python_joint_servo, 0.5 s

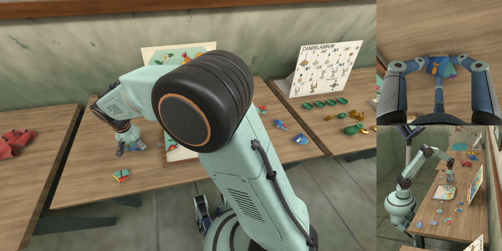R joints -46 29 90 -10 54 2, 359 387 15, 0 0 -100, 65 76 -1, 46, tips 0 -31 146, 28 16 145, -26 15 145. Torso joints 172. Base. Head -10 55. Camera 51 198 561, 57 -10 -82, -17 -98 0
arm.servo_j([-0.805, 0.512, 1.565, -0.169, 0.944, 0.030])
arm.gripper.move(0.046)
arm.move_thumb(0.000, -0.031, 0.146)
arm.move_index(0.028, 0.016, 0.145)
arm.move_middle(-0.026, 0.015, 0.145)
torso.move(0.172)
base.move(0.000, 0.000, 0.000)
head.move(-0.176, 0.958)

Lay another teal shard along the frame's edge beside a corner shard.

arm.servo_j([-0.776, 0.399, 1.667, -0.176, 0.969, 0.139])
arm.gripper.move(0.031)
arm.move_thumb(0.000, -0.010, 0.137)
arm.move_index(0.000, 0.000, 0.131)
arm.move_middle(-0.001, 0.001, 0.132)
head.move(-0.174, 0.959)
